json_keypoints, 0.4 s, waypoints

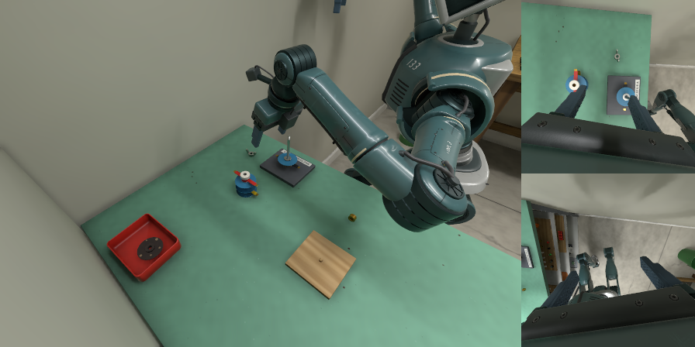R 373 -185 336, 0 0 -100, 0 -100 0, 110. L 420 365 154, 32 -18 -93, -50 -87 0, 76. Base. Camera 231 841 521, 30 -65 -70, -92 -39 -3
{"right": {"points": [373.1, -185.1, 455.7, 373.3, -120.1, 335.7, 373.3, -250.1, 335.7]}, "left": {"points": [382.0, 386.8, 265.7, 396.0, 323.1, 154.1, 443.8, 406.2, 153.9]}, "base": [0.0, 0.0, 0.000]}

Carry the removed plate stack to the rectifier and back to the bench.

{"right": {"points": [373.1, -185.1, 455.8, 373.2, -120.1, 335.8, 373.2, -250.1, 335.8]}, "left": {"points": [446.3, 435.2, 229.7, 436.6, 386.1, 110.6, 484.5, 469.1, 111.0]}, "base": [0.0, -0.2, 0.000]}
